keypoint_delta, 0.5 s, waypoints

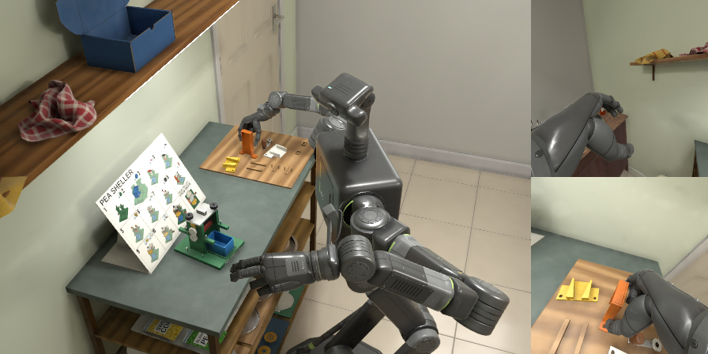R -115 1303 2018, -19 94 -28, -83 0 55, 37, tips 15 11 124, 15 82 125, 6 44 75, -10 40 66, -21 39 60. L -61 874 850, -67 66 35, 73 50 47, 61, tips 15 -8 124, 24 -85 125, 6 -85 125, -10 -40 66, -21 -39 59. Base. Camera 1382, -2 59 80, 100 3 0

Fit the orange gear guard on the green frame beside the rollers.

R497519498498501504508501497t500504500i500497500m500500499r500500500l500500499 L500500500503502503497498497t500500500i500500500m500500500r500500500l500500500 B499500500
